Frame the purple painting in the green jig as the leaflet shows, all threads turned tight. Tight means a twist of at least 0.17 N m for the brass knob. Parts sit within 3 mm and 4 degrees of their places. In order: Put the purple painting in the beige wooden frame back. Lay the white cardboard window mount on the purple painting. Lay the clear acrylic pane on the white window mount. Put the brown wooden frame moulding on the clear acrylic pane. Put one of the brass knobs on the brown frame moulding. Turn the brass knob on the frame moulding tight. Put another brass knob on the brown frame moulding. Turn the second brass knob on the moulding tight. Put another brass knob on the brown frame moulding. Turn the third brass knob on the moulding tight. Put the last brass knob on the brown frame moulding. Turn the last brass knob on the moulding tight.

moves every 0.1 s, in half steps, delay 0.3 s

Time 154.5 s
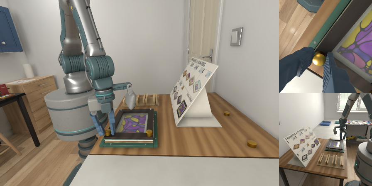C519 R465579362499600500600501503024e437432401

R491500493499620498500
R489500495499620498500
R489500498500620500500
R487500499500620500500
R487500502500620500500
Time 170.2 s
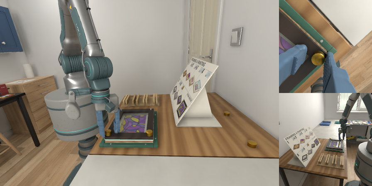C519 R460579361492600496413491452030e436432401

hold
hold
hold
R498496508499548497500
R496496514499596497500
R499496517501620498500
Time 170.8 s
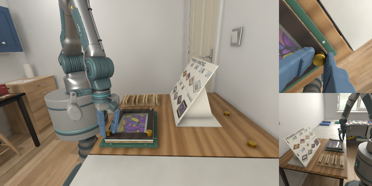C519 R460579361492600496414491451023e437432401

R501496516502620498500
R504496514502620498500
R507496513500620498500
R510496511499620498500
R510496510500620497500
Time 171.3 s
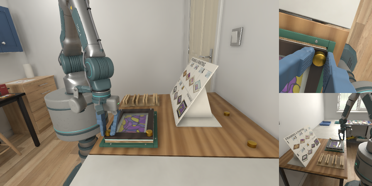C519 R460579364492600503407491535023e437432400

R512496507500620497500
R512496503501620498500
R512496501500620498500
R512496498500620498500
R511496496500618498500
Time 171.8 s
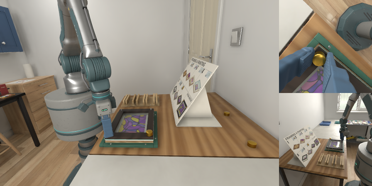C519 R462579366498600508488491599023e436432400

R510496493501618497500
R507496492500620497500
R504496490500620497500
R501496489499620497500
R499496489499618498500
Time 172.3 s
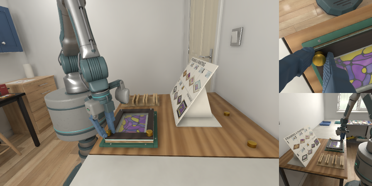C519 R465579364506600505582492557023e435432400

R497496490500614498500
R495496491500612498500
R493496492499610498500
R491496494499608498500
R489496497499608499500
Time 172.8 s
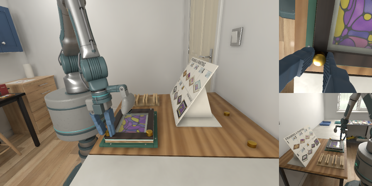C519 R466579361507600497589492456023e435431401

R487496498498610499500
R487496500500612500500
R487496503500616500500
R492496502500574500515
R501494496500486500500
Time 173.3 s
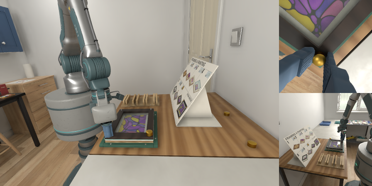C519 R463579359501600492512492401023e436431402

R510494491500414500500
R514494497500388500500
R514496504500386500500
R514498511500386500500
R512498512500388500500
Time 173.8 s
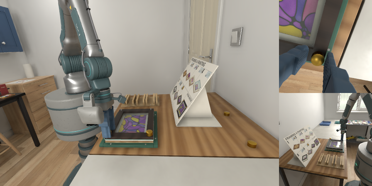C519 R463579358501600492509492401038e435431401

R509498516500388500500
R507496516499386499500
R503496520500384500500
R501498521500382500500
R497498521500380500500
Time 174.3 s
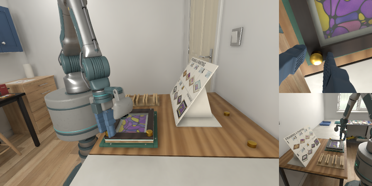C519 R467579361507600496589492456038e435431401

R492498519500382500495
R488498517500382500500
R487498516502382501500
R484498512503382500500
R482498509503380500500
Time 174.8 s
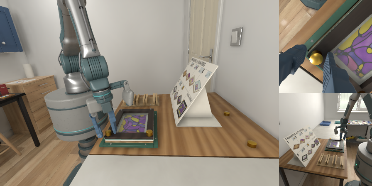C519 R466579365507600505582491557038e435432401

R480498504503382501500
R480498500502382502500
R480498498502382502500
R481498494501382502500
R487498490501382503500
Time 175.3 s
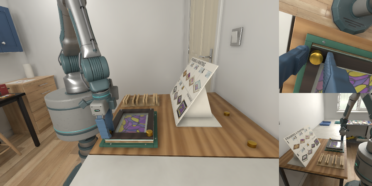C519 R462579367499599511489489599033e436433400

R493498487500392503496
R498498491498434501500
R501498497498478501469
R502498499
R500498500500502500500
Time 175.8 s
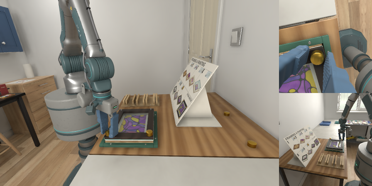C519 R459579364488599506410487542029e438433400

hold
hold
hold
R504496505499548498500
R508496508499594498500
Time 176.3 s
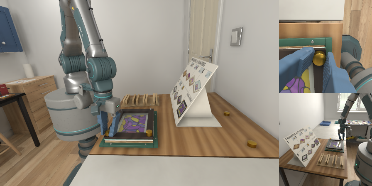C519 R459579364487599505409486539024e438433400

R509496508499616498500
R509496508500618497500
R511496506500618497500
R512496503499618497500
R510496500500618500500
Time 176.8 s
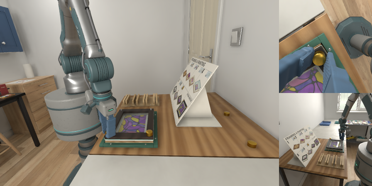C519 R461579366494599512459487590024e436434398

R510496498500616500500
R509496496500616498500
R508496494499616498500
R506496491500616497500
R504496490501616499500
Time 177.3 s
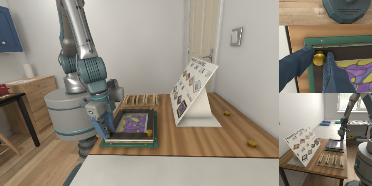C519 R465579365507599510558487580024e434433398

R502496489501616498500
R499496489501614498500
R497496492500604498500
R497496492500590498500
R496496495500572500500
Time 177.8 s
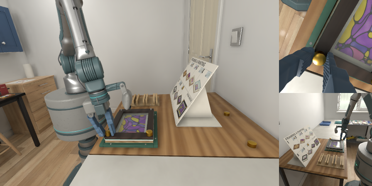C519 R466579362513599499599487489023e433431400

R496496497499556498500
R497496499499542498500
R497496500500530500500
R497496500500520500500
R499496501500514500500
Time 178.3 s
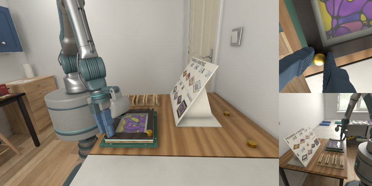C519 R465579360510599492575487435024e434430402

hold
hold
hold
R497494500500520500500
R496494499500538500500
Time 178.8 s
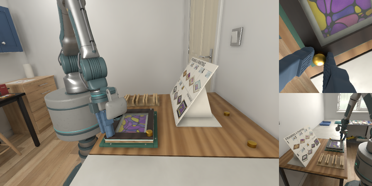C519 R465579360509599491567487427024e434430402

R496494499500540500500
R497496500500530500500
R497496501498520499500
R497496501498512499500
R497496501500506500500
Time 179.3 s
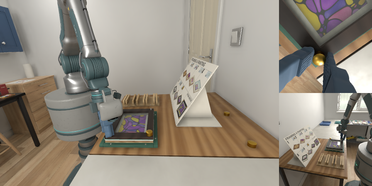C519 R464579360506599489548488413024e435430402

hold
hold
R496496500500524500500
R492496498500548500500
R492496499500552500500
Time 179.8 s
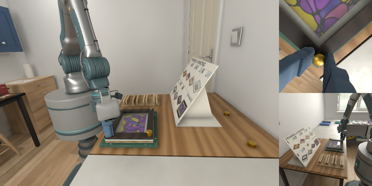C519 R464579359505599488543487411023e435430403

R492498500500542500500
R494498501498530500500
R496498499498520500500
R498498500500512500500
hold
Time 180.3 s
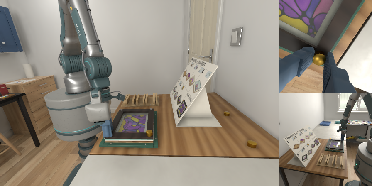C519 R463579359501599487508487401024e436430403

R500498500500504498500
hold
hold
R500498500498502500500
hold
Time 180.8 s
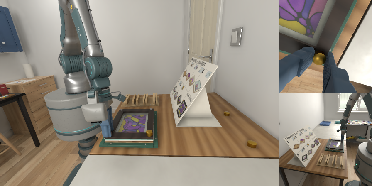C519 R462579359500599488502488401023e436431403

hold
hold
R498498500500518500500
R498498500500534500500
R498498500500534500500
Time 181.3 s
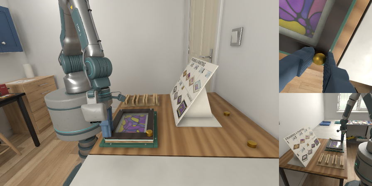C519 R462579359500599487501487401023e436431403

R498500500498524498500
R498500500498516498500
R498500500500510500500
R498500500500506500500
hold
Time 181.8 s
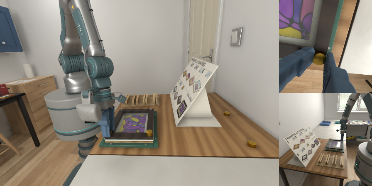C519 R462579359497599487478487403023e436431403

R500500500
hold
R500500500500494500510
R505500495498460500500
R510498491498424500500
R511498492498406500500
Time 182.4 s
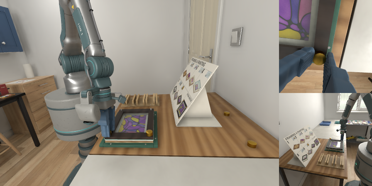C519 R462579359497599488476487404023e436431403

R510502502500404500500
R511498508500406500500
R511498511498408499500
R510498511498408499500
R505498515500406500500
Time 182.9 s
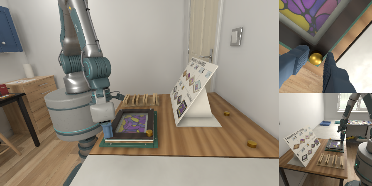C519 R465579358505599489543488411033e435431402

R502498514500408500495
R498498513500436500500
R494498507500472500467
hold
hold
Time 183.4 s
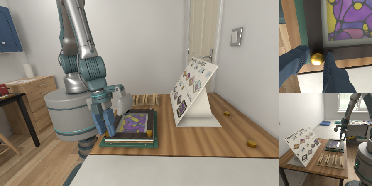C519 R467579361512599496595487470033e433431401

hold
hold
hold
hold
hold
